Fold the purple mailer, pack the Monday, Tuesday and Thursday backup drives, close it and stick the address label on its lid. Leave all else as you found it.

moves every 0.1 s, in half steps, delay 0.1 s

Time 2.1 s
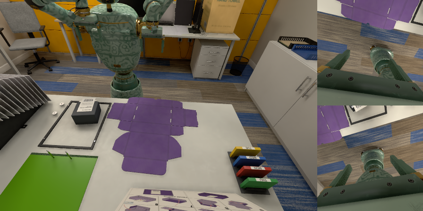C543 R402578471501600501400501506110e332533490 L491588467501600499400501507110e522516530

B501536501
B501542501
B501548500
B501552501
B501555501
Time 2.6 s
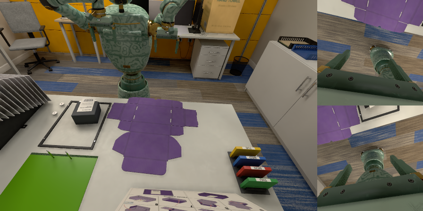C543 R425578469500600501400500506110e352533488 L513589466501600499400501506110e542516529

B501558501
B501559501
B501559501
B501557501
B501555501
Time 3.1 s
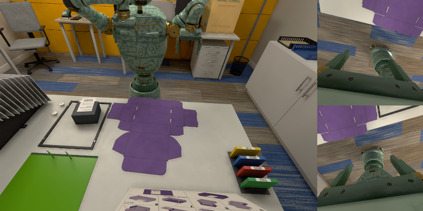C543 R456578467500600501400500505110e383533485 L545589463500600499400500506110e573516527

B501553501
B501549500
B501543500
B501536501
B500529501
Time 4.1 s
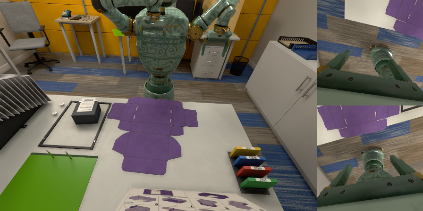C543 R491578464500600501400500505110e421533482 L580589461500600499400500506110e610516524

hold
hold
hold
hold
hold
L503498501
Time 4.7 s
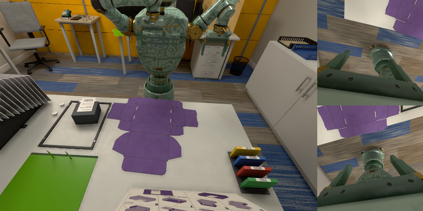C543 R490578464500600501400500505110e421533482 L579589461501600499400501506110e610516524

L510496498499500503500
L520496496495498504500
L533494495492498508500
L543494493491498510500
L551498493492498512500
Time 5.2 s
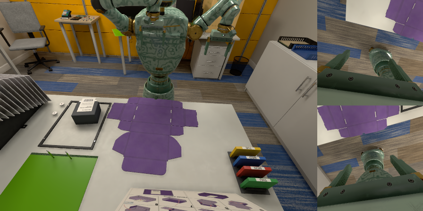C543 R490578464500600501400500505110e421533482 L585588460496600495400496505110e614518527

L560502492490498513500
L564510492489498515500e559566531
L563522490488500518500e564582527
L559536490489504520500e561592520
L551548487491508519500e554602510
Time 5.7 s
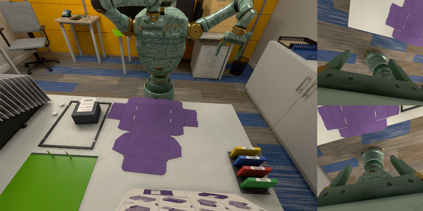C543 R490578465500600501400500505110e421533482 L601591458481597486402482505110e629534535

L538562482492512521500e549614497
L519574474493516520500e540620481
L497582467493522518500e528620464
L472588460494528516500e516622445
L447588451492536512500e502618428
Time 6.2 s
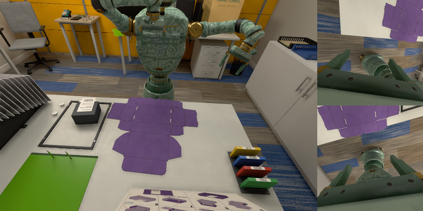C543 R490578465500600501400500505110e421533482 L606610451461591484409464522110e640564532

L423582446491542508500e484606411
L402572439491548504500e468592400
L386560437489552500500e453574390
L374544439485554496500e440554384
L368532441483554492500e432532386
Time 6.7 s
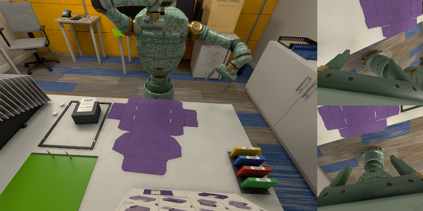C543 R490578464500600501400500505110e421533483 L582630435452588497429463560110e635591508

L370518445481552486500e423512390
L372506450478552483500e418498398
L379494456477550482500e413484409
L390490462478546479500e414474419
L401484466477542477500e417466433
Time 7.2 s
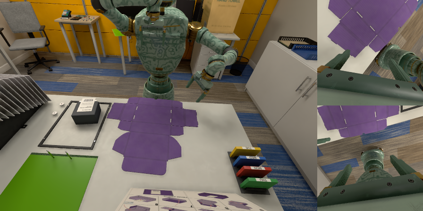C543 R490578464500600501400500505110e421533482 L548633421466594502464485592110e614594479

L412482472477540477500e422464444
L425478478477534477500e429464456
L436478482478530479500e436464466
L448480485481524482500e446468475
L460482489485518485500e455474482
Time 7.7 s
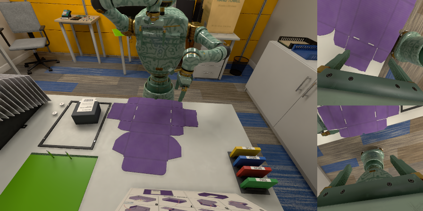C543 R490578464500600501400500505110e421533482 L528628414486599492495508600110e593584464

L472486490489514489500e467480488
L482490494493510494500
L493496499497504497500
L498498501
hold
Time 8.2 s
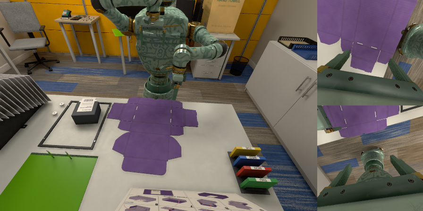C543 R490578464500600501400500505110e421533482 L522626412492599486505515599110e585580462

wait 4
L501498502
hold
hold
hold
R501500502
R503502503501496497500
R509504507504490494500
R514508512507486491500e499504498
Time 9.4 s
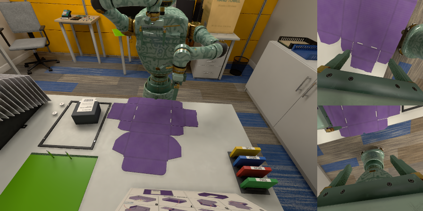C543 R491578465502600502400502503110e421533482 L522625412492599486505515599110e586580462

R520512517508480488500e499504498
R528514521511476485500e498506496
R535514526513472479500e497512493
R541514530514468472500e496516491
R548514536516466467500e494516492
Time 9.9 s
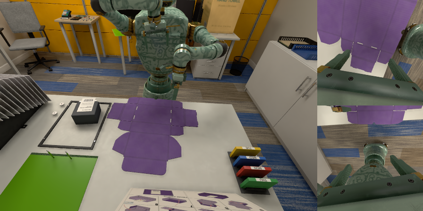C543 R498582470514598513403517482110e420535481 L522625412492599486505515599110e586580461

R554510540516464461500e494516492
R561504546515466454500e493520490
R565496546517470449500e491524489
R568488543518474445500e493526488
R570476537515480439500e493528488
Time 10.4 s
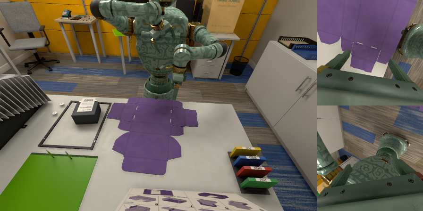C543 R513583481544583536426556461110e419540478 L522625412492599486505515599110e586580462

R572468530514488435500e489528489 L501498502
R570452516520504435500e488534488
R562410482554538442500e474552485
R544368440597564452500
R514354396625570457500
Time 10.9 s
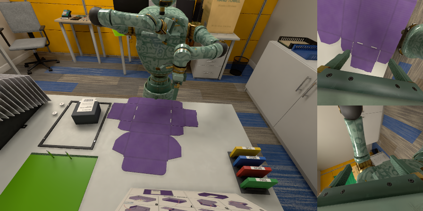C543 R531567483582535545465593491110e416548475 L523625412492599486505515599110e586580462

R482362360641566459500
R448388333650558458500
R417424309657550455500
R388468298662544451500
R366516303660536447500
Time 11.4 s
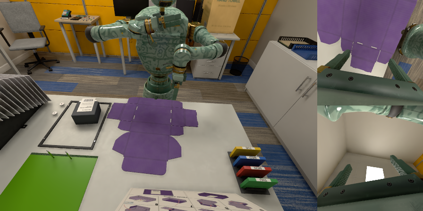C543 R520539441595471492516526595110e405570475 L522625412492599486505515599110e586580461

R353562317660532443500
R384592350649528447500
R453602394633522465500
R508602431620518480500e530484479
R525602457610522488500e538468473
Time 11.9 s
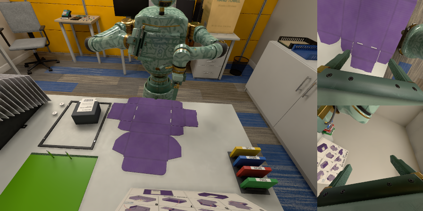C543 R496558402576491436521410538110e398586479 L522625412492599486505515599110e586580461

R513610475604528495500
R489626485597534502500
R468634496585536510500e522488486
R458630509576536515500e519496490
R455618521571534518500e519496490
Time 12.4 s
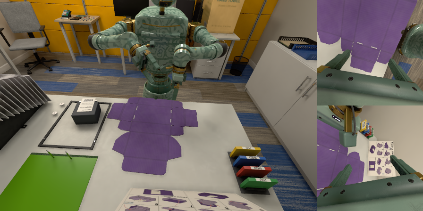C543 R495591397557551436518416449110e406580474 L522625412492599486505515599110e586580462

R452602531564534518500e519494490
R452586536556532520500e518496490
R453570537548530521500e517494493
R456558540542526521500e517494493
R461544536536522519500e515496494
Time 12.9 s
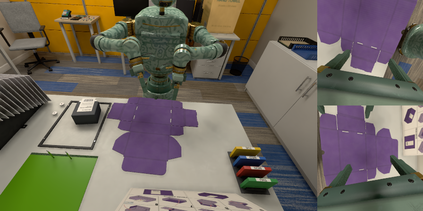C543 R483615405530587461508457410110e410580472 L522625412492599486505515599110e586580461

R464538533532520519500e515498494
R469528529525518518500e513498495
R474520526520514516500e509498496
R477514523516510513500e507498497
R483510516513508510500e506498498
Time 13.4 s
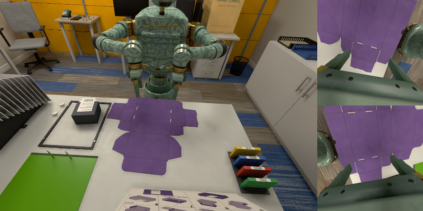C543 R475624413511597480498480402110e414579470 L522625412492599486505515599110e586580461

R489506511507506506500e504498498
R494502507503504503500e502500499
hold
hold
hold
hold
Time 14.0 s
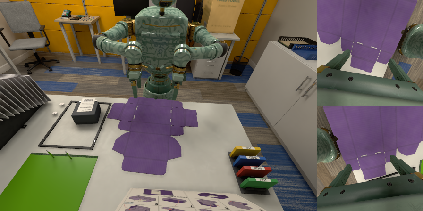C543 R472625415506599485495485401110e414579470 L522625412492599486505515599110e586580461

hold
R501498502
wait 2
R503504497500500500460 L501504497499500498460
R517532478498500501460 L508532473497502497460
R531562456496502500460 L515564444496504495460
R537580445495504498465 L520580429494504496466
R538582442495504498500 L520582429493504494500
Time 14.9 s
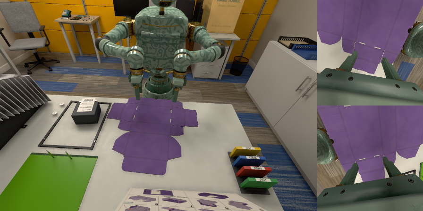C543 R476632410506598484494484401062e420583468 L524632406494599485507516599058e583584461

R538580447493504499500 L517578434491504495500
R533578451493504499500 L516578441491502495500
R524576464 L513578455
R515570479496502500500 L508570473495502498500
R507556491496500500500 L503556488
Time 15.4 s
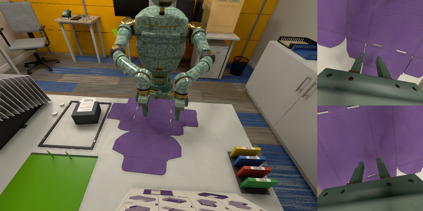C543 R485654397507598481490481402036e439594467 L529653390498598481510519598036e571595461

R502542499 L501544497
R498534501 L500538500
R500544500 L499548498
R499546498 L499550498
hold
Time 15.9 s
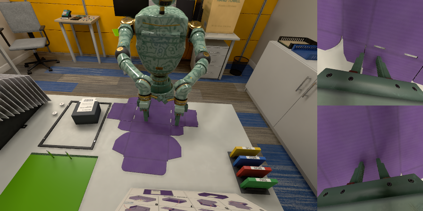C543 R486660396507597478490478403034e444598468 L529659389498598478511522597035e567598461

hold
hold
R501542508504500498500 L505544511503498501500
R504538520507498495500 L509540527503496501500e546514506
R507538543511496491500 L514538548504496500500
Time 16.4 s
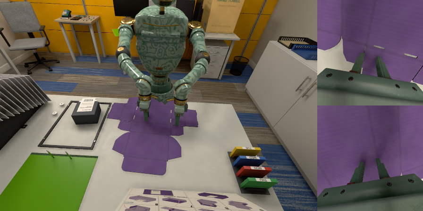C543 R486660396507597479490479403034e444598467 L529660389498598479511521597033e567598461

R513540562514494487500 L519540570506496499500
R514542568517494488500e451526512 L520540576508494499500
R516542569517494488500e457524512 L520540578510494498500
R517542571517494488500e462526514 L520540578510496498500
R517544571517494488500e468530516 L520540578510496498500
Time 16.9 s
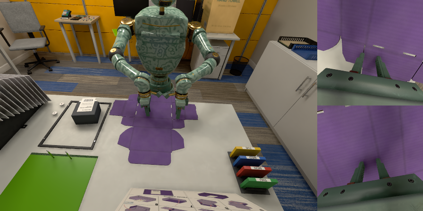C543 R488660408517598489494489401034e433600469 L532660403499598481506519598033e584599464

R514544559516496491500 L519540566
R511544547513498495500 L515540550508498499500
R506544530507500497500 L508540529
R503542516 L504538514506502498500
R500542511 L501538508
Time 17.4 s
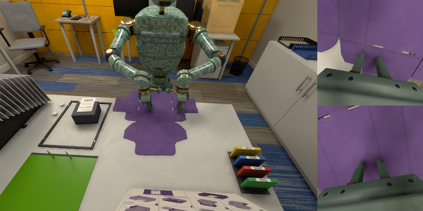C543 R490660418524597498497499400034e427602470 L535660415499599484504516599034e592598467

hold
hold
R499538522504502500500 L500532511502502499500
R495534535503504501500 L498528512502504499500
L498528510
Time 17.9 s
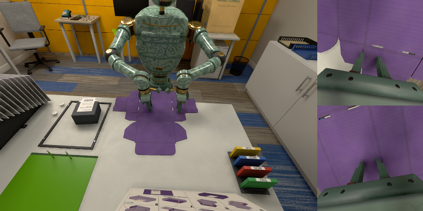C543 R490660419524597498496499400034e426602471 L534660415500599485505515599034e592598467

R498534516503500501500 L500528504
hold
hold
R498530505 L499498503500498500465
R499526503 L496474510
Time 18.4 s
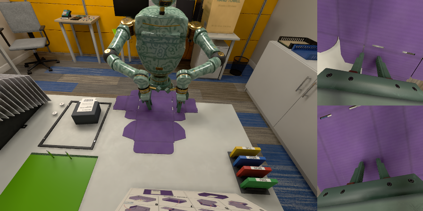C543 R490660421524597498495499400035e424602471 L534660416500599486507514599035e592598467

L479468542492498501500
L461478582487498501500
L451488604486498502500
L450492606486498502500
L449494609486498502500
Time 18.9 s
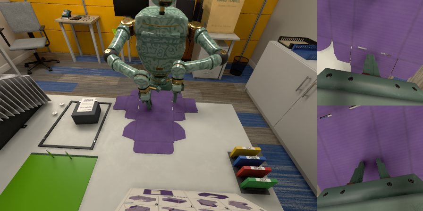C543 R490660421524597499495500400035e424602471 L527654431499598478505522597000e595595467

L450494606487498499500
L450494608487498499500
L451496605487498499500
L458520600489500500500
L467542586491500499500
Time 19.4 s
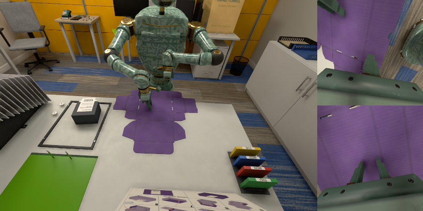C543 R490660421524597499495500400035e424602471 L513652459499593464503536593000e584594463

L481536554
hold
hold
L501502497
L499502498500500500500
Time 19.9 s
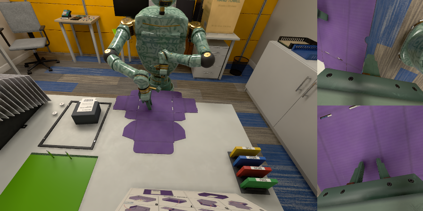C543 R490660421524597499495500400035e424602471 L509658471499591459503541591000e573597462

hold
L499514494
L498534486
L498546479
L496542476501498502500
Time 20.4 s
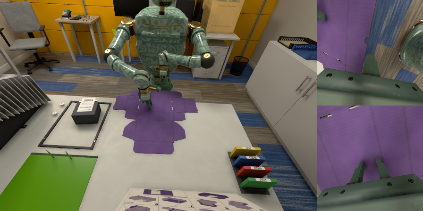C543 R490660421524597499495500400035e424602471 L509661470499591459503541591000e574600462

L497518477
L498486481
L499462483
L500450478
L498446470
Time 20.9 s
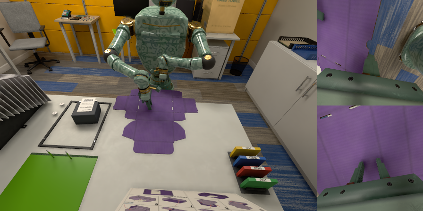C543 R490660421524597499495500400035e424602471 L508662466499592460502540592000e576601463

L498444464
L498450460
L497462458500502500500
L496472454511502500500e515490500
L496480450528500499500e516496502
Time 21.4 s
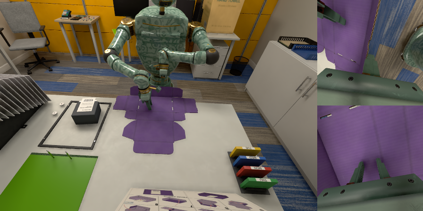C543 R490660421524597499495500400035e424602471 L508650458499592460503540592000e578591461

L496490445535500500500
L495500441533500501500
L496510445526500500500
L498520449520500500500
L496530456513500499500
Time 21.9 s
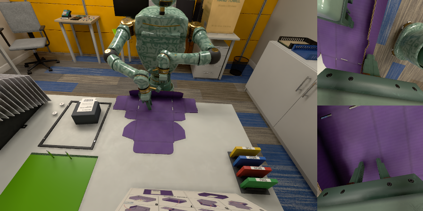C543 R490660421524597499495500400035e424602471 L508648445500599487503513599000e579591461

L497540462
L497536473
L497526484500500500500
L499504498
L499472518
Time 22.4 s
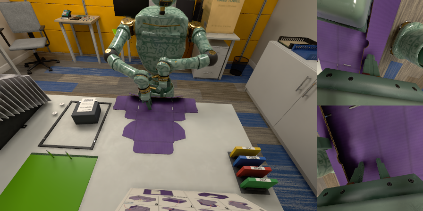C543 R490660421524597498495499400035e424602471 L508653438500600494503506600000e577595462

L499450533
L501442539
L515448550498500501500
L535452572498500501500
L561472576491502504500
